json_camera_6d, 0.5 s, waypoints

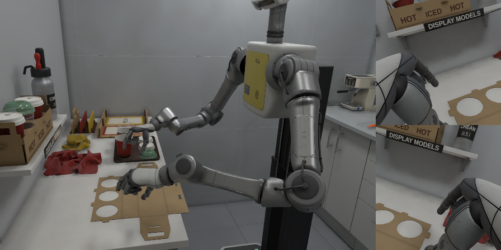R -252 113 1345, -30 94 -19, -89 -35 -31, 40, tips 12 11 134, 16 88 136, 6 47 80, -11 44 71. L -190 225 996, -46 68 57, 89 35 30, 50, tips 11 -5 134, 16 -95 135, 6 -47 80, -11 -43 72. Base. Camera 1505, 2 -95 -31
{"right": {"position": [-0.252, 0.113, 1.345], "rotation": [0.355, -0.071, -0.932, -0.885, -0.346, -0.310], "gripper": 0.040, "thumb": [0.012, 0.011, 0.134], "index": [0.016, 0.088, 0.136], "middle": [0.006, 0.047, 0.080], "ring": [-0.011, 0.044, 0.071]}, "left": {"position": [-0.190, 0.225, 0.996], "rotation": [-0.008, -0.647, 0.763, 0.887, 0.347, 0.304], "gripper": 0.050, "thumb": [0.011, -0.005, 0.134], "index": [0.016, -0.095, 0.135], "middle": [0.006, -0.047, 0.080], "ring": [-0.011, -0.043, 0.072]}, "base": [0.000, 0.000, 0.000]}

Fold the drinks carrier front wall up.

{"right": {"position": [-0.290, 0.169, 1.348], "rotation": [0.354, -0.070, -0.933, -0.884, -0.350, -0.309], "gripper": 0.029, "thumb": [0.013, 0.014, 0.135], "index": [0.016, 0.085, 0.136], "middle": [0.006, 0.046, 0.080], "ring": [-0.010, 0.044, 0.071]}, "left": {"position": [-0.230, 0.276, 1.014], "rotation": [-0.010, -0.645, 0.764, 0.886, 0.349, 0.306], "gripper": 0.046, "thumb": [0.011, -0.008, 0.134], "index": [0.016, -0.094, 0.135], "middle": [0.006, -0.046, 0.080], "ring": [-0.011, -0.043, 0.072]}, "base": [0.000, 0.000, 0.000]}
